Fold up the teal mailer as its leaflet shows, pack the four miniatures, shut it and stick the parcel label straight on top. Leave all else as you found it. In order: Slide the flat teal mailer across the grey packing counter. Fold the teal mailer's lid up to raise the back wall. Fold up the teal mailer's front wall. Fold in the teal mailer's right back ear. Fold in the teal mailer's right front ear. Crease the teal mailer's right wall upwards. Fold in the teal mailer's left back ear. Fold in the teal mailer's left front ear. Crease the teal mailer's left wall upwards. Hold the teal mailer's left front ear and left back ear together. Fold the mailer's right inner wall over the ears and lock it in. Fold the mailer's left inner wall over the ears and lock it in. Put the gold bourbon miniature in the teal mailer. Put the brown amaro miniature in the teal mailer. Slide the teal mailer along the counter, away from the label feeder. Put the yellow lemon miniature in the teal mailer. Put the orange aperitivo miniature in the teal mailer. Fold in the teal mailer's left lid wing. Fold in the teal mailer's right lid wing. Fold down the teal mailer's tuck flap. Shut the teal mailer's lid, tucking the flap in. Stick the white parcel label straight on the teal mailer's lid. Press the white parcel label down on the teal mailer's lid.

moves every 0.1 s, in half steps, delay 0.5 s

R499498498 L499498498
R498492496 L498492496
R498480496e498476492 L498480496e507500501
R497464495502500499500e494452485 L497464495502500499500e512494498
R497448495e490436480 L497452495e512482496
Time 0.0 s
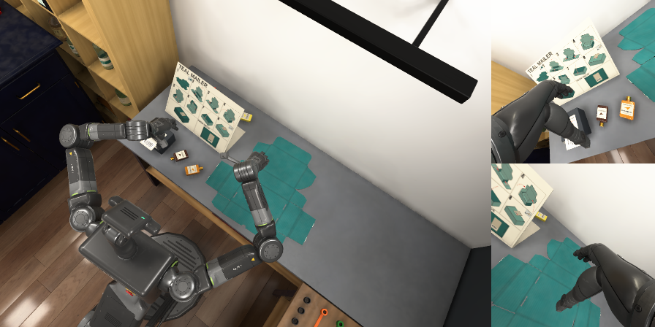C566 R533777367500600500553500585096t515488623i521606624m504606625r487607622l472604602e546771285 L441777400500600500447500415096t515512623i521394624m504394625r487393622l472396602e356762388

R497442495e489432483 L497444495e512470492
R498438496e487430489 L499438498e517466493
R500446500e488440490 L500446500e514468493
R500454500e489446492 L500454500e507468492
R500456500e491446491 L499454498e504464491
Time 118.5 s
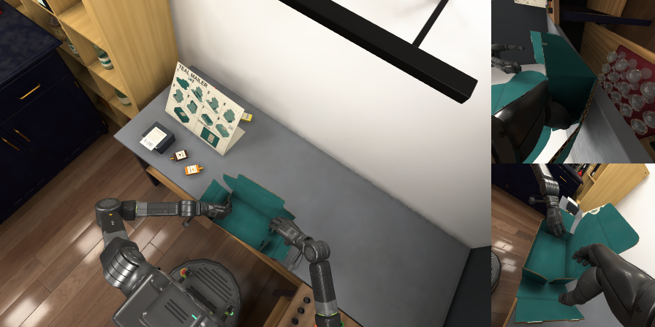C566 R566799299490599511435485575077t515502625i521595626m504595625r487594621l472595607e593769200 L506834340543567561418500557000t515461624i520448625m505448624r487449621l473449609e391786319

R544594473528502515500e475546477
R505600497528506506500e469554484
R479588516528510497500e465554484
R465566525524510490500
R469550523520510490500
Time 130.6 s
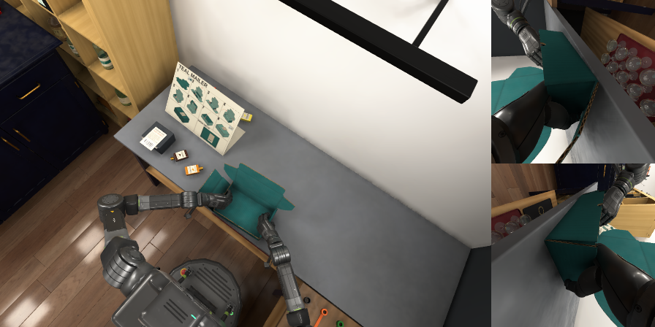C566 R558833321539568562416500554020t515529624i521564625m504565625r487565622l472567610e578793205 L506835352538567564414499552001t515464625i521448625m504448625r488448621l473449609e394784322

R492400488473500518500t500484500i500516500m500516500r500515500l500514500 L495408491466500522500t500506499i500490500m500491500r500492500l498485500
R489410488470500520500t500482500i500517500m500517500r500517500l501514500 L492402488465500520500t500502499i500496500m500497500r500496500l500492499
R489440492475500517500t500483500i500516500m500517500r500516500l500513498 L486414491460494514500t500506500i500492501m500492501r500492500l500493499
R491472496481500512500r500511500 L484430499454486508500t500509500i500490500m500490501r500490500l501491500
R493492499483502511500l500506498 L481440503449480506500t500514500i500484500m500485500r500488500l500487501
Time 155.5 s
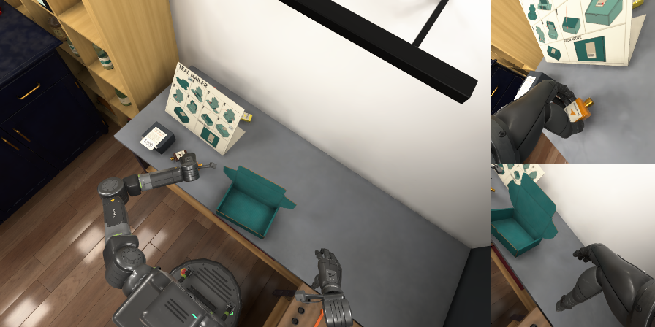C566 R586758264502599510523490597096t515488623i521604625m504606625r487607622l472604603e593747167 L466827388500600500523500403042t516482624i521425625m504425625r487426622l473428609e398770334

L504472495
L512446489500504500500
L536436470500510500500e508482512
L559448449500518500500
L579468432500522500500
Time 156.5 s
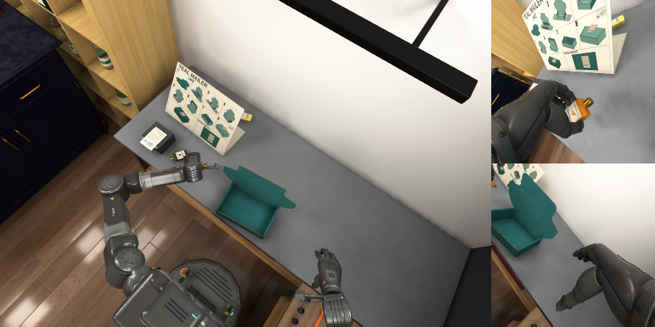C566 R586758264502599510523490597096t515488623i521604625m504606625r487607622l472604603e594747167 L474815381500600500515500401042t515481624i521425625m504425626r487428621l473428609e400766336

L586494426498526501500
L587492425500526500500
L587492425499524498500t502486498m500504499
L586492426499524498500e579508495
L586492426499524498500e580504493
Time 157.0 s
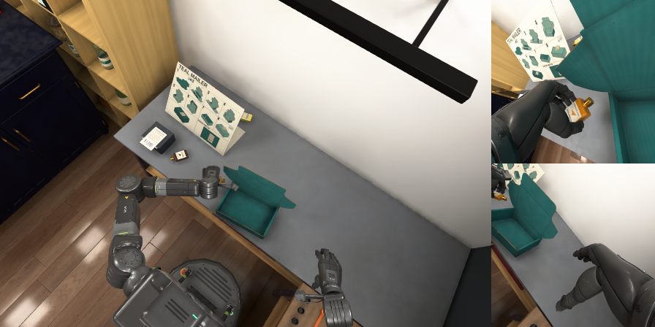C566 R586758264502599510523490597096t515488623i521604625m504606625r487607622l472604603e594747167 L498813362500600500493500400042t515481624i521425625m504425626r487428621l473428609e417772338

L584492427500524500500e582504489
L584492427500524500500e583506482
L584496427500526500500e581504478
L577516435499522498500e569508476
L563544447499518498500
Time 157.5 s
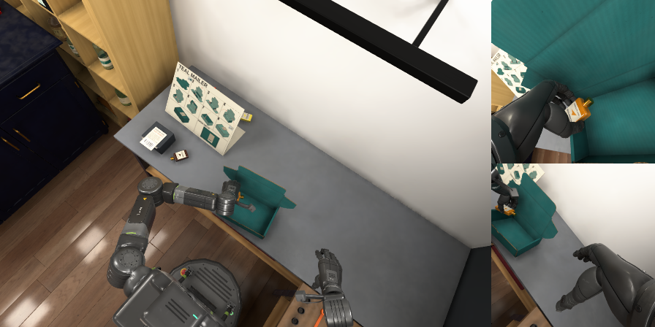C566 R586758264502599510523490597096t515488623i521604625m504606625r487607622l472604603e594747167 L520812343500600500472500404041t516481624i521425625m504425626r487428621l473428609e436776337

L537570472499510498500
L514580493
L499574503
L497560504
L499544503t500486497i499509498m500504498r500500501
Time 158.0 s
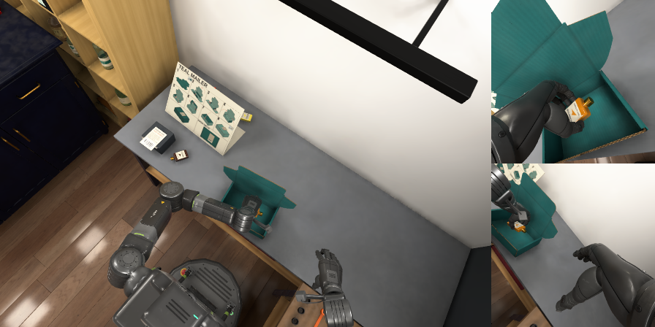C566 R586758264502599510523490597096t515488623i521604625m504606625r487607622l472604603e594747167 L539813328500600500455500411041t516481625i521425625m504425626r487428621l473428609e452777333

L499536503
L498526501e500504496
L496520502t500489498i499506499m500503499
L496512502500500500500t500496500i500502500m500500501
Lt500499500i500499500m500499501r500501499l500499500
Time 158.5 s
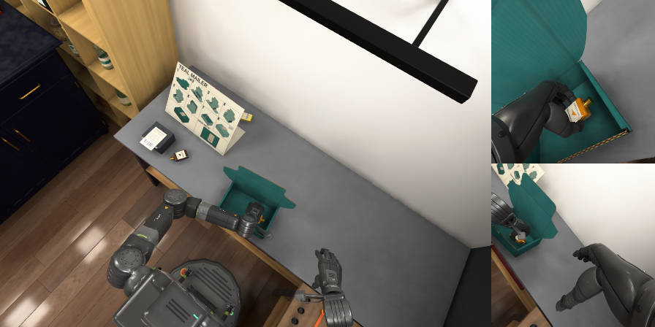C566 R586758264502599510523490597096t515488623i521604625m504606625r487607622l472604603e594747167 L543831326500600500452500412041t516481625i521425625m504425626r487428621l473428609e454784328

Lt500501500i501498500m500498501r500500499l500498500
Lt500501500i500497500m500497500r500499499l500497500
Lt500502500i500497500m500496500r500498500l500497500
Lt500506500i500494500m500494500r500493500l500493500
Lt499509500i500493500m500493500r500489500l500490500
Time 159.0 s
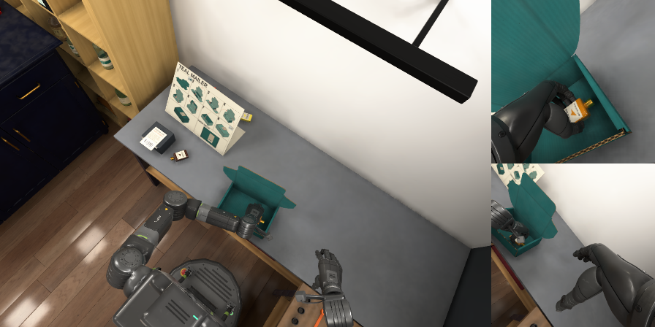C566 R586758264502599510523490597096t515488623i521604625m504606625r487607622l472604603e594747167 L543836326500600500452500412043t516483624i521425625m504425625r487427622l473428609e454785327

Lt499506500i500495500
hold
Ll499497500
hold
hold
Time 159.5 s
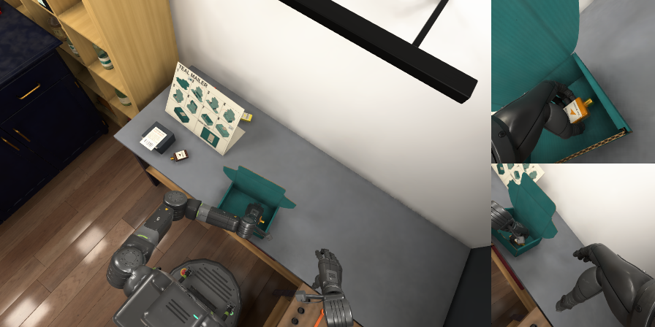C566 R586758264502599510523490597096t515488623i521604625m504606625r487607622l472604603e594747167 L543837327500600500452500412055t516489625i521418625m504418625r487420621l473420609e454786327

Ll500499500
Lt500499500
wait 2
L498474501t500502500i500498500m501498500r500498500l500498500
L497446499
L496414497
L492400497m500499500e509462522
L474400511501496502500e499458528
L454412528501490502500e480462531
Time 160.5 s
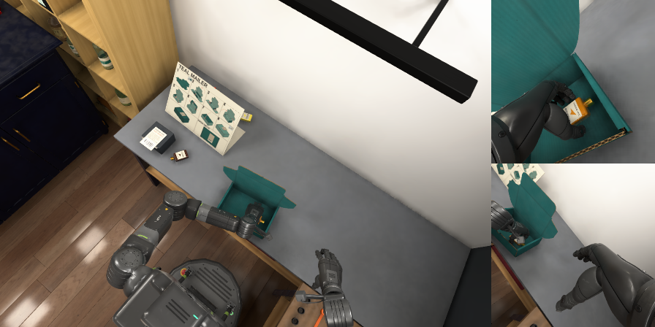C566 R586758264502599510523490597096t515488623i521604625m504606625r487607622l472604603e594747167 L543835326500600500452500412061t515491625i521416625m504415625r487415621l472412609e454785327

L429446550500482504500e457476529
L414476569499478507500e438486528
L406498576499476507500e426492523
L406502576501476506500e424492519
Re499492494 L408502575501476506500e424488515
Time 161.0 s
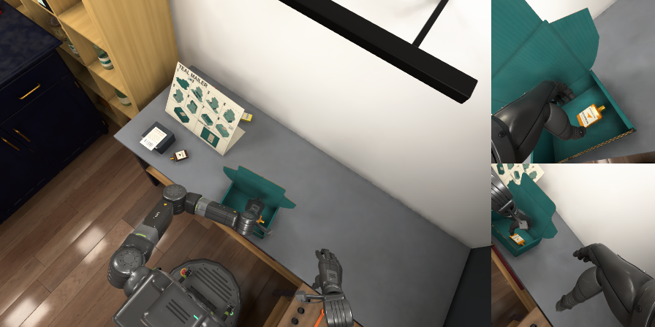C566 R586758264502599510523490597096t515488623i521604625m504606625r487607622l472604603e594747167 L538813328500600500455500411064t515493625i521414625m504413625r487413621l472411609e453777333

L408502575501476506500e425486512
L406500576501476506500e426484509
L405502577499476507500e427484506
L406502576499476507500e429482503
L407500577501476506500e433478501
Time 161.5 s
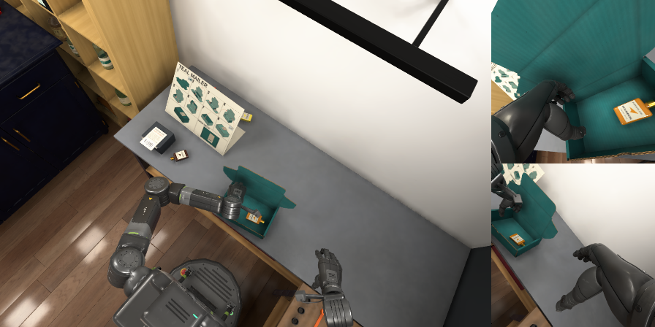C566 R586758264502599510523490597096t515488623i521604625m504606625r487607622l472604603e594747167 L516811346495600500473498404064t515493625i521414625m504413625r487413621l472411609e435774338

L409500576501476506500
L409500576501476506500
L410500578501476506500
L410500578501476506500
L411500580501476506500
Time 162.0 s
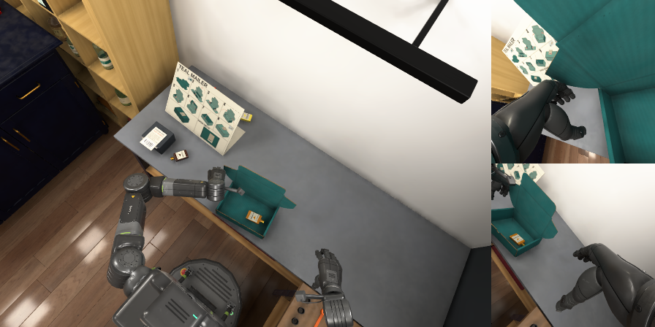C566 R586758264502599510523490597096t515488623i521604625m504606625r487607622l472604603e593746167 L493812365489599498494497400064t515493625i521414625m504413625r487413621l472411609e417770339

L413498579501476506500e468476499
L412498582501476506500
L412498582503476505500
L414510578503478505500
L421524570501480506500
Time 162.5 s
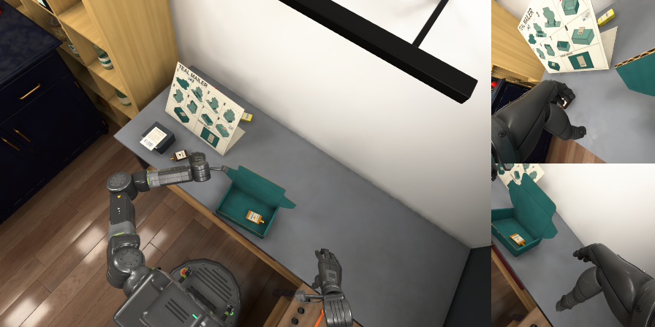C566 R586758264502599510523490597096t515488623i521604625m504606625r487607622l472604603e593746166 L473812382485599496513498401064t515493625i521414625m504413625r487413621l472411609e407766338

L444544549500486504500
L473554525501492502500
L492540506
L498516501
hold
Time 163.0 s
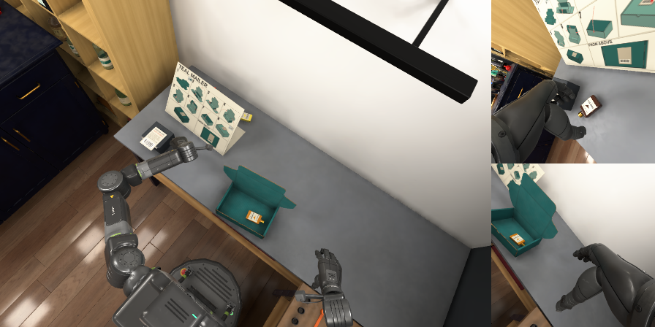C566 R586758264502599510523490597096t515488623i521604625m504606625r487607622l472604603e593746167 L451813402482598493532499405064t515493625i521414625m504413625r487413621l472411609e401762338

hold
hold
hold
L501526497t500499500i500502500r500502500l500502500
L503552496t500494500i500504500m500502500
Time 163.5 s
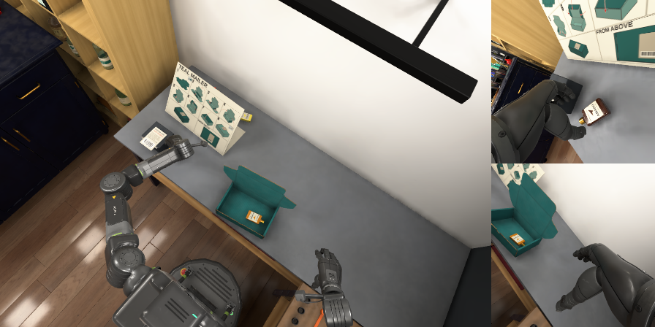C566 R586758264502599510523490597096t515488623i521604625m504606625r487607622l472604603e593746167 L445822407481598492537500407064t515493625i521414625m504413625r487413621l472411609e402765337

L503564496t500499500i500502500m500501500
L502552499t500494500i500504500m500503500e512514498
L500540500t500501500i500499500m500501500
L502530499
hold
L499504498
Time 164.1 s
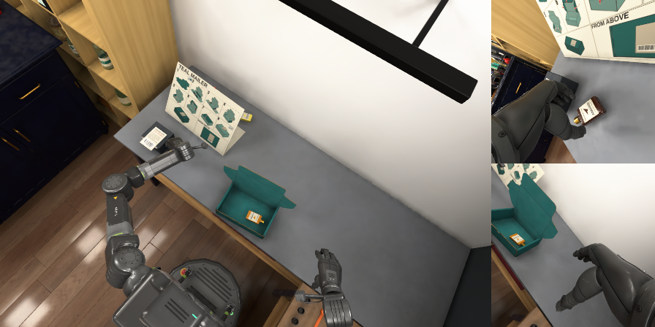C566 R586758264502599510523490597096t515488623i521604625m504606625r487607622l472604603e593746167 L446830406481598492537500407059t515490625i521417625m504415625r487415621l473413609e404768337

hold
Lt500495500i500506500m500506500r500506500l500506500
Lt500489500i500512500m500511500r500511500l500511500
Lt500489500i500512500m500512500r500512500l500511500
Lt500489500i500510500m500511500r500510500l500510500
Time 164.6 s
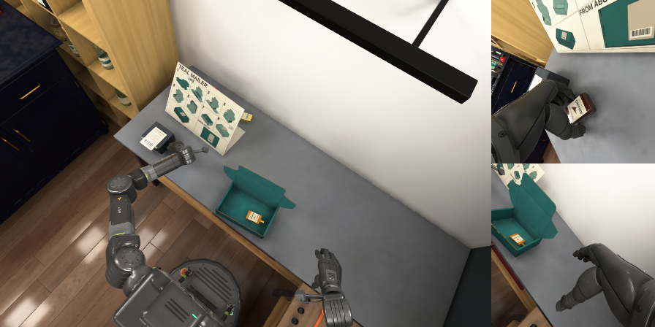C566 R586758264502599510523490597096t515488623i521604625m504606625r487607622l472604603e593746167 L446837406481598492537500407059t515490625i521416625m504416625r487415621l472413609e406770336

Lt500501500i500500501m499500500r500505500l500505500
Lt501494499i500501500r501500500
Lt501487498i500504499m500500499r501500500
Lt501484497i500507498m501503499r500501500
L500492500t500486497r500501500
L500482500t500485497i500510498m500506499r500502499l500503500
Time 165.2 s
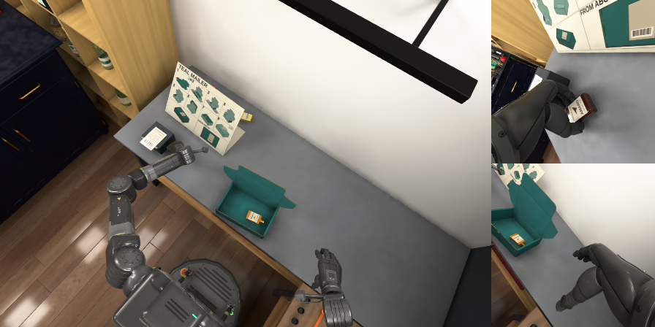C566 R586758264502599510523490597096t515488623i521604625m504606625r487607622l472604603e593746167 L446837406481598492537500407043t515484625i521426626m504427626r487427622l473427609e405770336

L500460500
L499436498
L501436497r500501500
L502460499
hold
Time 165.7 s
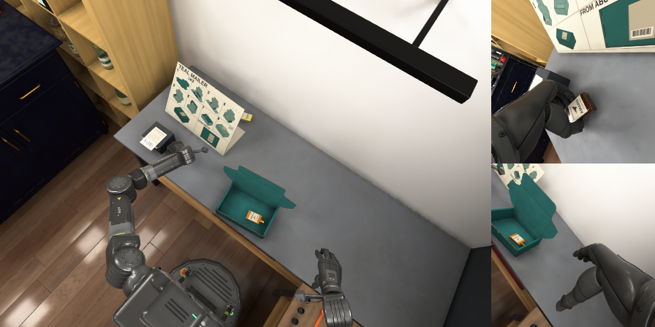C566 R586758264502599510523490597096t515488623i521604625m504606625r487607622l472604603e593746167 L446836406481598492537500407041t516482624i521425625m504425625r487426622l473428609e405770337

hold
hold
L503472494
L511446487500504500500
L534436466500512500500
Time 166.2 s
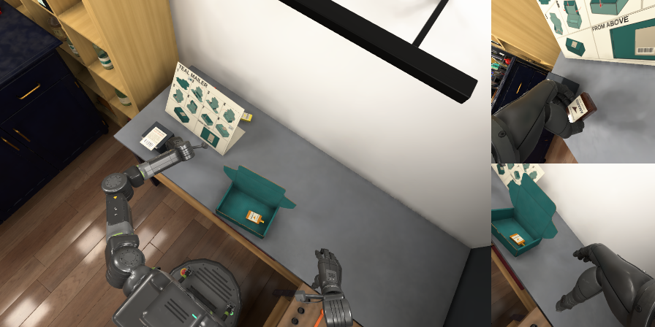C566 R586758264502599510523490597096t515488623i521604625m504606625r487607622l472604603e593746167 L446825406481598492537500407041t516482624i521426625m504426625r487426621l473430609e403766337

L558450443500520500500
L578470424500526500500e501496502
L584484418500530500500e511500503
L584492418500530500500
L585492420499530498500
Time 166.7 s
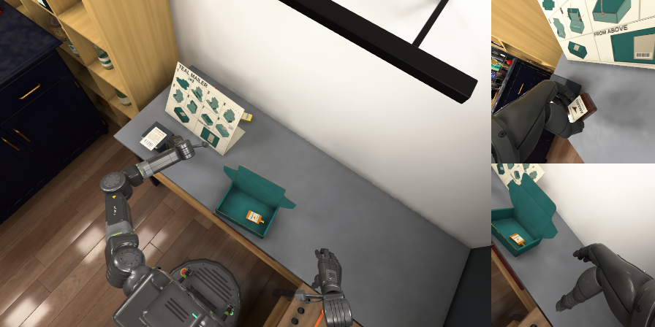C566 R586758264502599510523490597096t515488623i521604625m504606625r487607622l472604603e593746167 L447819405481598493536500407041t516482624i521426625m504426625r487426622l473430609e402765337

L586494417497530499500
L584492418498530501500t499485498r500502500
L584492418500528500500e547514507
L585492420500528500500
L585492420500530500500
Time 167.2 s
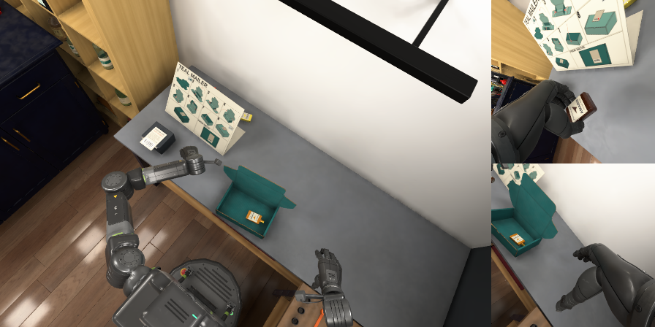C566 R586758264502599510523490597096t515488623i521604625m504606625r487607622l472604603e593746166 L466814387479598498513501401041t516482624i521426625m504426625r487426622l473430609e404764338

L583492421500530500500
L580492420499530498500
L582492419499528498500e570512500
L584492418497530499500e573508498
L581496422498528501500e575508493
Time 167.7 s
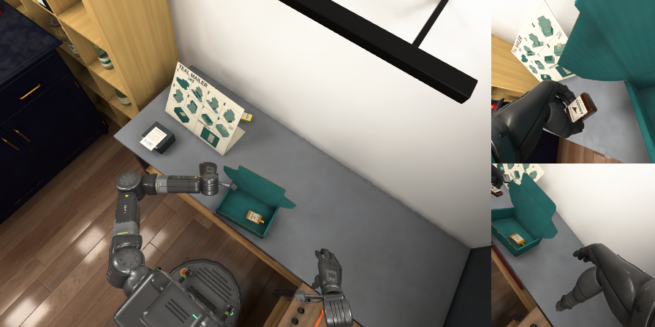C566 R586758264502599510523490597096t515488623i521604625m504606625r487607622l472604603e593746167 L490812365479598504485500401041t515482625i521426625m504426625r487426622l473430609e417769340

L573516428500526500500e567516486
L562540441500522500500
L538568465499514498500
L517580489499506498500
L501578502
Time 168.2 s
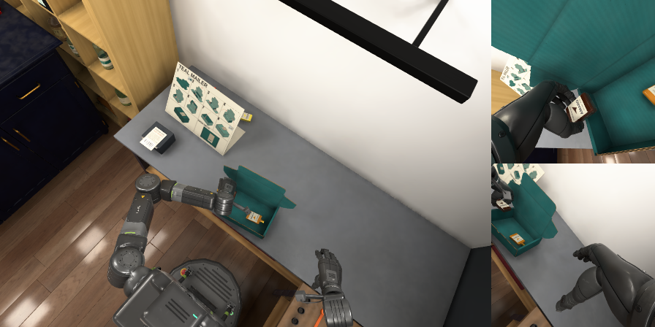C566 R586758264502599510523490597096t515488623i521604625m504606625r487607622l472604603e593746167 L511811346481598508461500408041t515482625i521426625m504426625r487426622l473430609e434773339

L498562505
L497546504
L499536503e500508496
L498524501
L498518501t500488498i499506499m500503499
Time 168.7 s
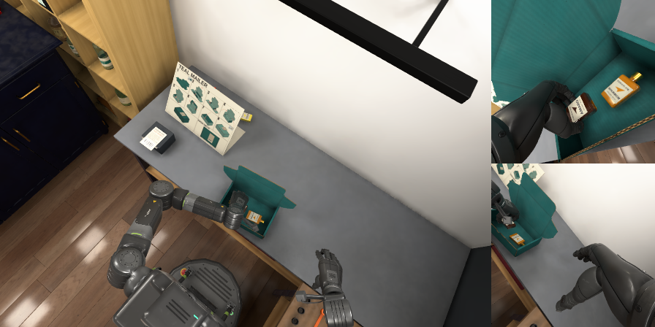C566 R586758264502599510523490597096t515488623i521604625m504606625r487607622l472604603e594746167 L521826338481598510451500413041t515482625i521426625m504426625r487426622l473430609e441780334

L498510501t500496500i500502500m500501500r500501500
Lt500501500i500499500m500499500r500499500l500499500
Lt500501500m500499500r500498500l500498500
Lt500502500i500498500m500498500r500497500l500497500
Lt500502500i500497500m500497500r500497500l500497500
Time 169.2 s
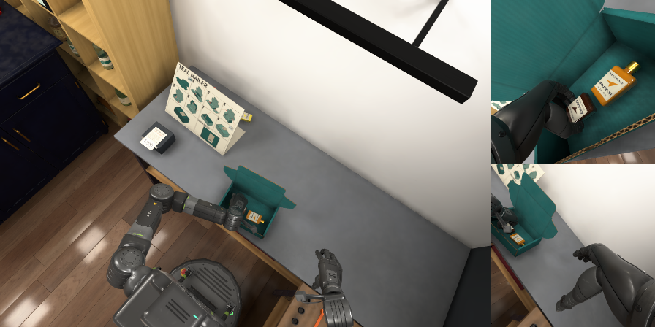C566 R586758264502599510523490597096t515488623i521604625m504606625r487607622l472604603e593746167 L521835339482598510451500413041t515482625i521426625m504426625r487426622l473430609e440783333

Lt500505500i500494500m500494500r500494500l500493500
Lt500507500i500492500m500492500r500491500l500485500
Lt500505500r500493500
hold
hold
hold
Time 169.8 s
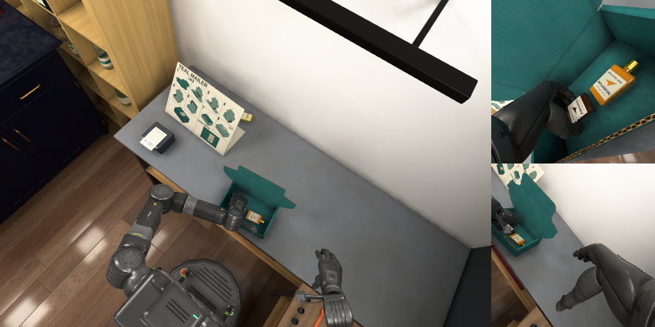C566 R586758264502599510523490597096t515488623i521604625m504606625r487607622l472604603e593746167 L521836339482598510451500413048t515486625i521423625m504423626r487423622l473427609e440783333

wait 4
L496498502
hold
hold
hold
L497472499t500496500i500506500m500506500r500506500l500505500
L497444499t500491500i500511500m500511500r500511500l500511500
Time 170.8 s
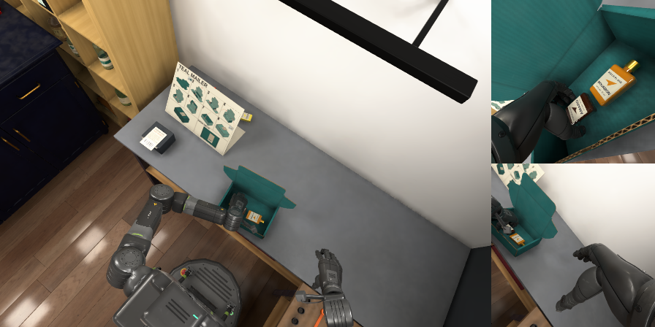C566 R586758264502599510523490597096t515488623i521604625m504606625r487607622l472604603e593746167 L521836339482598510451500413060t515491625i521416625m504416625r487415622l473413609e440783333

L497412499t500489500i500512500m500512500r500512500l500511500
L494402492501502497500t500490500i500510500m500507500r500510500l499510500e504464521
L487404471502506490500t500491500m500506500l500504500e490470519
L480424448503514480500t501496499m500503499l500504500e472484512
L477460433504518473500t501486496i499509498m500507498e455506501
L475490430504520469500t500497499i500502500m500501500e447518494
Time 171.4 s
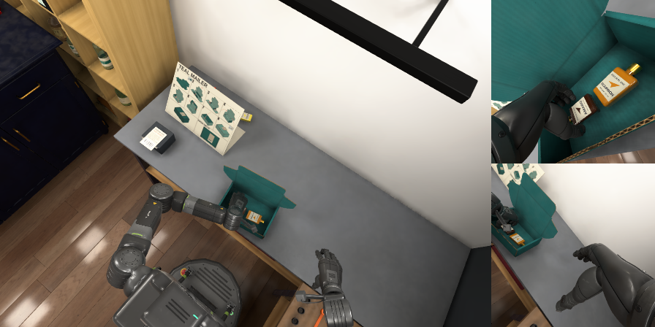C566 R586758264502599510523490597096t515488623i521604625m504606625r487607622l472604603e593746167 L521831339482598510451500413052t515488625i521421626m504421626r487420622l473418610e440782334

L478506435503518471500t500490498i500505499m500502500
L483510450502514478500t499505502i500496501m500498501
L492520472501508488500
L498534492
L499542503i500498500
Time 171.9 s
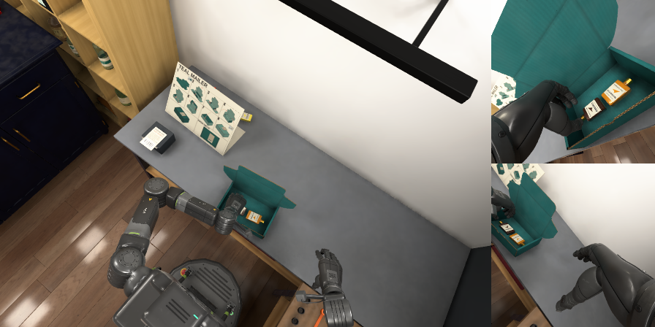C566 R586758264502599510523490597096t515488623i521604625m504606625r487607622l472604603e593746167 L518812328498599514444510418023t516472623i521435625m504433624r487430622l473428609e433778336

L500542504
L500540504
L499538503
L499524503e495502498
hold
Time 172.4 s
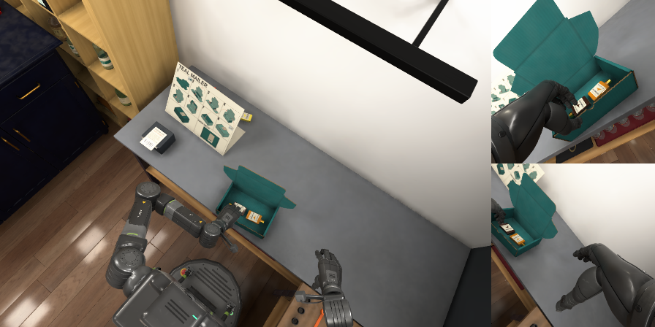C566 R586758264502599510523490597096t515488623i521604625m504606625r487607622l472604603e593746167 L516816320511598515439519423027t515474624i521432625m504431625r487430622l473428609e427782334

hold
Lt501496500i500502500m500503500r500503500l500502500
Lt501494500i500505500m500505500r500506500l500505500
hold
Lt500495500i500505500m500505500r500506500l500505500
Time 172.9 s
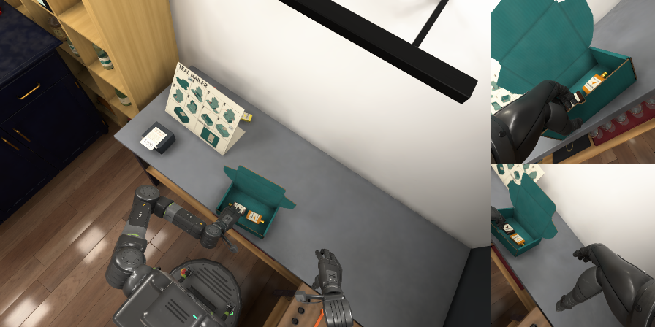C566 R586758264502599510523490597096t515488623i521604625m504606625r487607622l472604603e593746167 L516826321511598515439519423029t514475625i521431625m504431625r487430622l473428609e425785332

Lt500495500i500505500m500505500r500506500l500505500
Lt500495500i500505500m500505500r500506500l500505500
Lt500495500i500505500m500505500r500506500l500506500
Lt500495500i500505500m500505500r500506500l500506500
Lt500495500i500505500m500505500r500506500l500506500
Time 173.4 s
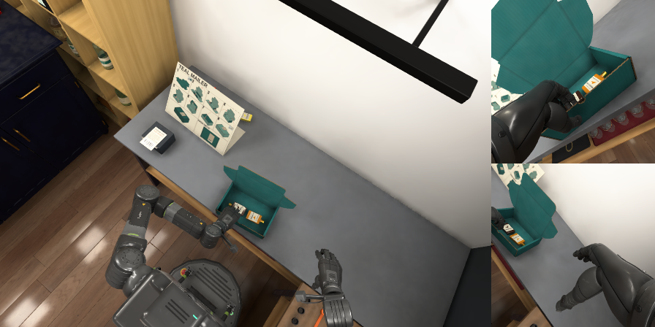C566 R586758264502599510523490597096t515488623i521604625m504606625r487607622l472604603e593746166 L516826321511598515439519423018t515469625i521436625m504436625r487436622l473433609e425784332

Lt500495500i500505500m500505500r500506500l500506500
Lt500500499i500505500m500505500l500505500
Lt500492497i500503498m500501499r500503500l500505500
Lt502479491i499510495m501504497
Lt504466484i499516492m501506496
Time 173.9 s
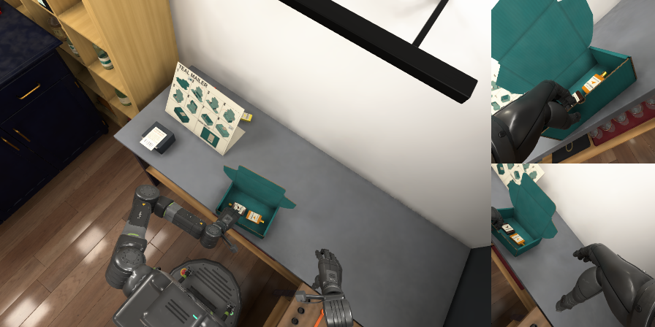C566 R586758264502599510523490597096t515488623i521604625m504606625r487607622l472604603e593746166 L516826321511598515439519423004t515462625i521444626m504444625r487446622l473442610e425784332

Lt504465481i499518491m501508495r501505498
Lt504467482i499519491
L507498496499502498500t504468483m500509495r501506497
L520498490499506498500
L530498484500510500500i501520491
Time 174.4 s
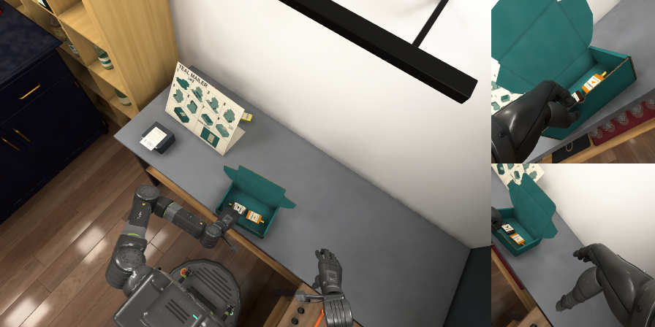C566 R586758264502599510523490597096t515488623i521604625m504606625r487607622l472604603e593746166 L516826321511598515439519423000t516459624i521445625m504447625r487449622l473448610e425784332

L536498482500512500500
L535496480500512500500t504469483i501521490r501502499
L536496482502512499500
L536498482502512499500t503469483i501523489m501507496r500499500
L536498482500512500500t501470483m501506497r500501500e532496501
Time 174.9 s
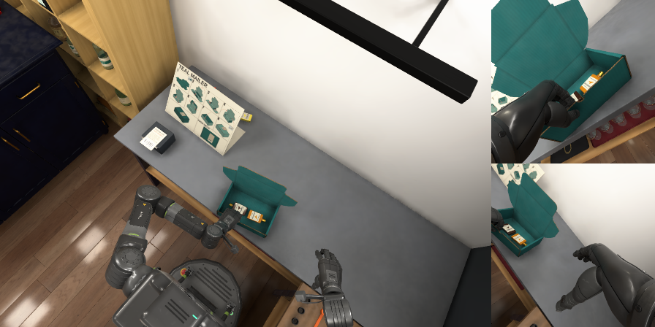C566 R586758264502599510523490597096t515488623i521604625m504606625r487607622l472604603e593746166 L519826319512598514437519425000t516457624i519445625m503448624r487451622l473449610e427785332

L535498480499514498500
L536498482500514500500
L536498482500514500500t499470484m501505498r500499500
L536496482500512500500
L536498482499512498500
